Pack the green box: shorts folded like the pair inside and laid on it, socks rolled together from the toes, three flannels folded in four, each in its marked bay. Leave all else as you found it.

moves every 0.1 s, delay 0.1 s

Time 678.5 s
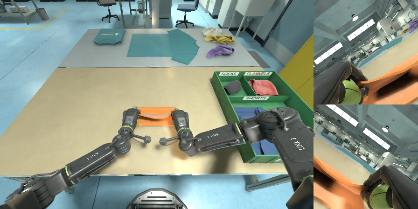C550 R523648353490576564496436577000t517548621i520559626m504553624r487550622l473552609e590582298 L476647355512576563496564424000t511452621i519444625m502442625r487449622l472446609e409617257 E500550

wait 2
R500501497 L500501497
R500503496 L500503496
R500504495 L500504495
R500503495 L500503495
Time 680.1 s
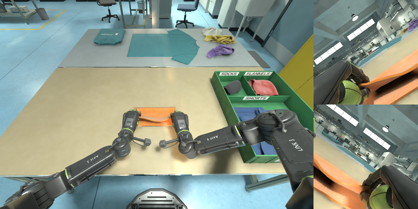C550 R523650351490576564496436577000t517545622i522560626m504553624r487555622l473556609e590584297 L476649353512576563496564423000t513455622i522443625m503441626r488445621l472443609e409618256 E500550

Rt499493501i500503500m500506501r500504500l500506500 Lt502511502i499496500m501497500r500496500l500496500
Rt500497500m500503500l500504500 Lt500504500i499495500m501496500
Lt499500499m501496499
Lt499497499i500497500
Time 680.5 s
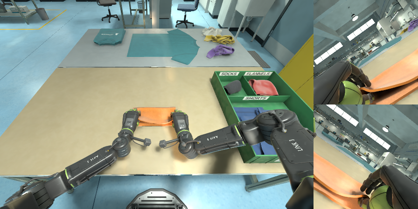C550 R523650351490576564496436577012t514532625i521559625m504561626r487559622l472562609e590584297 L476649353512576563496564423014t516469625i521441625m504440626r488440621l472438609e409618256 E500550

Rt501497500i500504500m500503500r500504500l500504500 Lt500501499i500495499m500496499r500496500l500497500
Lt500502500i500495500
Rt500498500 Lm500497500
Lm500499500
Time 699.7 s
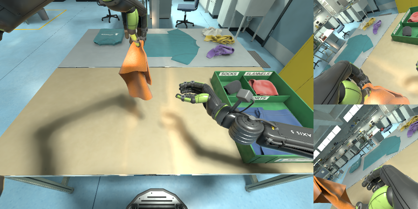C550 R522581334408517535535500594035t515522625i521572625m504572625r488573622l472574609e626569264 L487546349500600500458500409000t516455621i521440626m504444625r488449622l473447610e409526301 E500550

R481493500499510498500e479522527
R481493501499510498500r500498500l500498500e474524528
R481493500499509497500t500506499i500497500m500498500l500499500e471525527
R482493500499509497500t500501500i500499500m500499500l500499500e467526526
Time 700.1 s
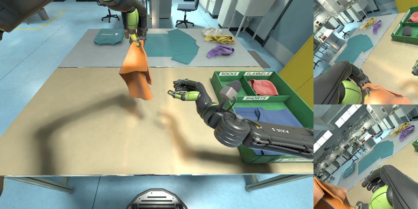C550 R515579335414521547548501588033t515523624i521571625m504571625r488571622l472573609e618577274 L487546349500600500458500409000t516455621i521440626m504444625r488449622l473447610e410526301 E500550

R482492501499510498500t500506499i500496500m500498500l500499500
R482493501499510498500t500499500i500499500m500499500r500499500l500498500
R482493501499510498500t500504499i500497499m500498499
R482493501499510498500t500498500i500499500m500499500r500498500l500498500
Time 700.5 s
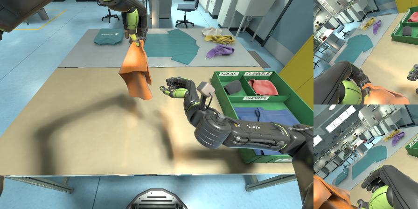C550 R509576336421524557559500581026t516527624i521567625m504569625r488570622l472572609e604586285 L487546349500600500458500409000t516455621i521440626m504444625r488449622l473447610e410526301 E500550

R482493501499510498500t500503500i500497500m500499500e457512522
R483493500499509498500t499498501i500501501m500501501e458514516
R490495499t500505499i500498499m500499499e473511506
R497497499500502499500t500499500i500502500m500499500e490504502
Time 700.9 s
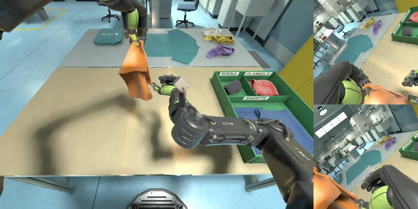C550 R502574337431527567570500571025t515527624i521566626m504569625r488568622l472570609e586591294 L487546349500600500458500409000t516455621i521440626m504444625r488449622l473447610e410526300 E500550

R501499499
hold
hold
hold
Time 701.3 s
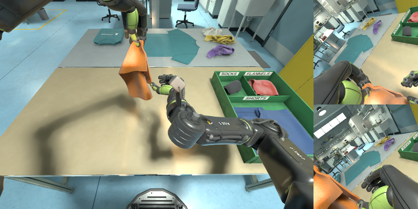C550 R502574338432528568571500570025t515527624i521567625m504568625r488568622l472570609e583592295 L487546349500600500458500409000t516455621i521440626m504444625r488449622l473447610e410526300 E500550

hold
R501499499
hold
hold
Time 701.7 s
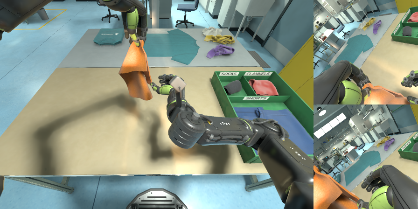C550 R502574338432528568571500570025t515527624i521567625m504568625r488568622l472570609e584592295 L487546349500600500458500409000t516455621i521440626m504444625r488449622l473447610e410526300 E500550

hold
hold
hold
hold
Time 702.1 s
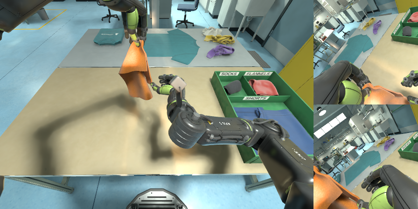C550 R502574338432528568571500571025t515527624i521567625m504568625r488568622l472570609e584592295 L487546349500600500458500409000t516455621i521440626m504444625r488449622l473447610e410526300 E500550

hold
hold
hold
hold
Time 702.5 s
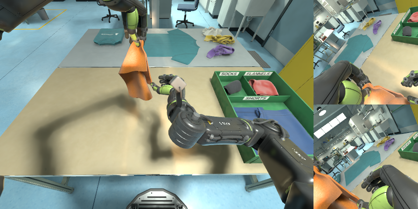C550 R502574338432528568571500571025t515527624i521567625m504568625r488568622l472570609e584592295 L487546349500600500458500409000t516455621i521440626m504444625r488449622l473447610e410526300 E500550

hold
hold
hold
hold
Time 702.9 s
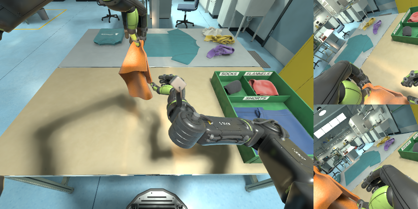C550 R502574338432528568571500571025t515527624i521567625m504568625r488568622l472570609e584592295 L487546349500600500458500409000t516455621i521440626m504444625r488449622l473447610e410526300 E500550

hold
hold
hold
hold
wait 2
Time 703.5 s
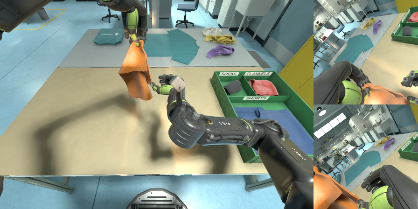C550 R502574338432528568571500571025t515527624i521567625m504568625r488568622l472570609e584592295 L487546349500600500458500409000t516455621i521440626m504444625r488449622l473447610e410526300 E500550

hold
hold
hold
hold
hold
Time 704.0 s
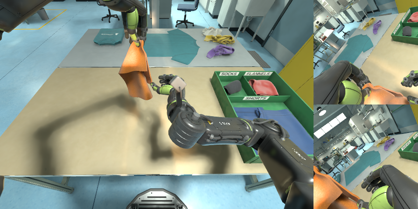C550 R502574338432528568571500571025t515527624i521567625m504568625r488568622l472570609e584592295 L487546349500600500458500409000t516455621i521440626m504444625r488449622l473447610e410526300 E500550

hold
hold
R498499502
R496500505i500499500
R495500507500499500500
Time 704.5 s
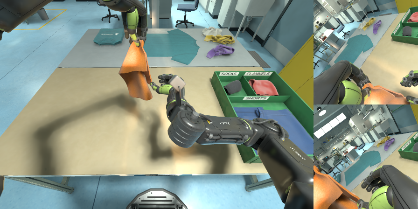C550 R501574339432528568571500571025t515527624i521567625m504568625r488568622l472570609e583592295 L487546349500600500458500409000t516455621i521440626m504444625r488449622l473447610e410526300 E500550

R495500507
R495500506
R496500506500499501500r500499500l500499500
R496500507t500504499i500497499m500499499
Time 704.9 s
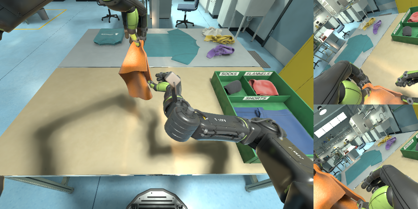C550 R499574342432528567570500571025t515527624i521566625m504568625r488568622l472570609e582592295 L487546349500600500458500409000t516455621i521440626m504444625r488449622l473447610e410526300 E500550

R497501508500499500500t500499500i500499500m501500500r500499500
R497501508t500505499i500497499m500499499r500494500l500494500e501496502
R497501508t500500501i500501501m500498501r500499500l500499500
R497501507500499500500t500505499i500497499m500499500r500496500l501496500
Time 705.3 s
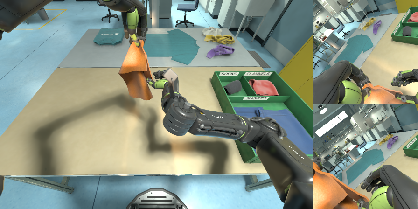C550 R497575346431528566569500572020t515530623i521564625m504567625r488564622l472566609e582592296 L487546349500600500458500409000t516455621i521440626m504444625r488449622l473447610e410526300 E500550

R497500506t501513496i500492498m500496499r500497500l501497500
R499500504t500498501i500501500m500499500r500502500l500502500
Rm500500501
R500499499
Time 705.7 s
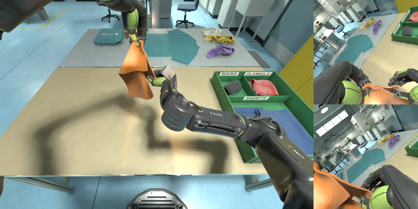C550 R496576349430528566568500573014t516534623i521562624m504564625r488564622l472566609e582592296 L487546349500600500458500409000t516455621i521440626m504444625r488449622l473447610e410526300 E500550

hold
hold
hold
hold
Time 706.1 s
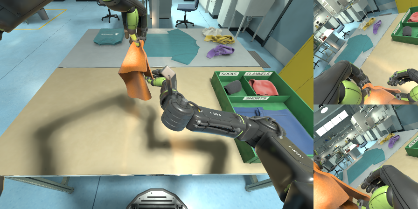C550 R496576349430528566569500573021t515529625i521565625m504565626r488566622l472568609e582592296 L487546349500600500458500409000t516455621i521440626m504444625r488449622l473447610e410526300 E500550

hold
hold
hold
hold
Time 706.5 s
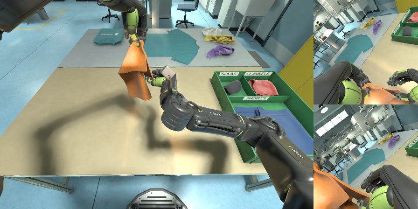C550 R496576349430528566569500573021t515529625i521565625m504565626r488566622l472568609e582592296 L487546349500600500458500409000t516455621i521440626m504444625r488449622l473447610e410526300 E500550

hold
hold
hold
hold
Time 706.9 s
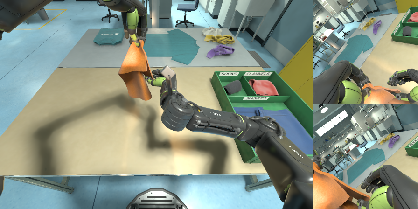C550 R496576349430528566569500573021t515529625i521565625m504565626r488566622l472568609e582592296 L487546349500600500458500409000t516455621i521440626m504444625r488449622l473447610e410526300 E500550

hold
hold
hold
hold
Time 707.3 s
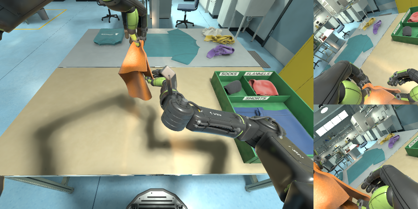C550 R496576349430528566569500573021t515529625i521565625m504565626r488566622l472568609e582592296 L487546349500600500458500409000t516455621i521440626m504444625r488449622l473447610e410526300 E500550

hold
hold
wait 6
R499499499t500501500r500499500l500499500
R498499500i500499501m500499500r500498500
